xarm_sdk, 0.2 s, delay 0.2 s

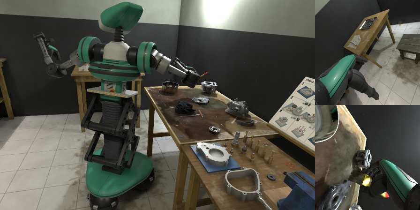R 480 -475 148, -17 -72 -67, 97 -23 0, 37, tips 15 20 124, 20 71 125, 4 72 125, -13 66 121, -28 68 109. L 242 677 227, 0 0 -100, -100 0 0, 96, tips 15 12 123, 21 -106 124, 4 -106 125, -13 -107 122, -28 -104 102. Base. Camera -1135 -585 581, 89 22 -39, 27 -96 6
right.set_servo_cartesian([480.2, -474.9, 148.1, 179.7, 47.5, 76.7])
right.set_gripper_position(325)
right.move_thumb(14.6, 19.9, 124.5)
right.move_index(20.3, 71.4, 125.3)
right.move_middle(3.7, 71.9, 125.3)
right.move_ring(-13.0, 65.8, 121.4)
right.move_little(-27.7, 67.5, 109.3)
left.set_servo_cartesian([241.8, 676.8, 227.3, -179.9, 0.0, -90.0])
left.set_gripper_position(850)
left.move_thumb(15.0, 12.0, 123.1)
left.move_index(21.1, -105.7, 124.2)
left.move_middle(4.0, -106.2, 125.3)
left.move_ring(-12.6, -106.9, 121.5)
left.move_little(-28.1, -104.4, 102.2)
base.move(0.0, 0.0, 0.0)

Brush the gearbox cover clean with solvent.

right.set_servo_cartesian([512.2, -359.3, 146.9, 179.6, 47.5, 82.1])
right.set_gripper_position(196)
right.move_thumb(17.8, 59.0, 110.4)
right.move_index(20.1, 48.3, 118.3)
right.move_middle(4.1, 57.5, 119.9)
right.move_ring(-12.8, 64.4, 121.3)
right.move_little(-27.6, 67.4, 109.3)
left.set_servo_cartesian([242.0, 677.2, 227.1, -179.9, -0.1, -90.0])
base.move(0.3, 0.1, 0.0)
